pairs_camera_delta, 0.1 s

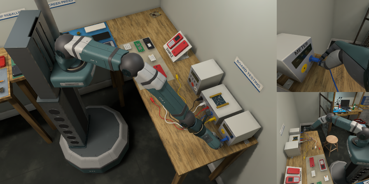R 403 244 1112, 64 21 74, 36 77 -53, 0, tips 15 38 124, 17 54 126, 7 45 63. Base. Camera 1908, -2 -56 -83

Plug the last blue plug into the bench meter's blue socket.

position x=+8 y=-5 z=+2 rotation rx=-0.1 ry=+0.0 rz=-0.4 thumb thumb_x=+2 thumb_y=+13 thumb_z=-5 index index_x=+2 index_y=-14 index_z=-6 middle middle_x=+0 middle_y=-1 middle_z=+1 | base forward=+0 left=+0 turn_left=+0.0
